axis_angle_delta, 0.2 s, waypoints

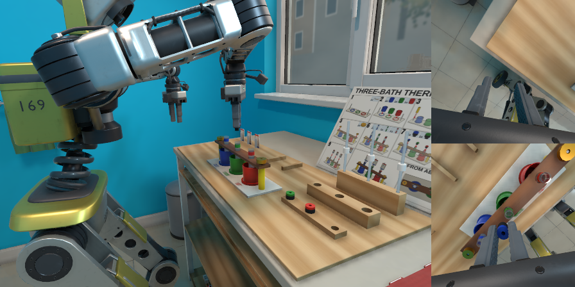R 419 64 177, 0 0 -100, -50 -86 0, 16. L 270 410 152, 0 0 -100, 49 -87 0, 36. Base. Camera 144 -662 325, 26 93 -26, 96 -28 -5

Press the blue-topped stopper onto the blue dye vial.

right position: -1.0 7.2 0.0; rotation: 0.89 0.43 -0.13 0.3; gripper: 1.0
left position: 0.1 0.0 0.1; rotation: -1.00 -0.06 -0.01 0.1
base: 0.0 0.0 0.0
